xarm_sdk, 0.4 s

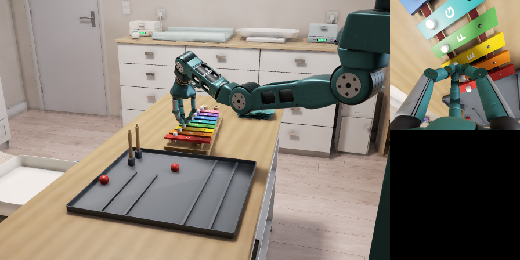R 716 33 867, -1 0 -100, -89 46 0, 0, tips 0 -6 153, 7 4 152, -6 4 154. Base. Camera -370 960 1366, 69 -63 -35, -67 -74 0
arm.set_servo_cartesian([716.0, 32.5, 866.9, 179.7, -0.4, -117.1])
arm.set_gripper_position(0)
arm.move_thumb(0.0, -6.4, 153.3)
arm.move_index(6.6, 3.8, 152.0)
arm.move_middle(-6.3, 3.6, 153.7)
base.move(0.0, 0.0, 0.0)

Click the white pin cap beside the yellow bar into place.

arm.set_servo_cartesian([716.0, 32.5, 843.4, 179.9, -0.4, -117.1])
arm.move_thumb(0.0, 2.8, 149.1)
arm.move_index(0.5, -0.3, 148.0)
arm.move_middle(3.8, -2.4, 147.5)
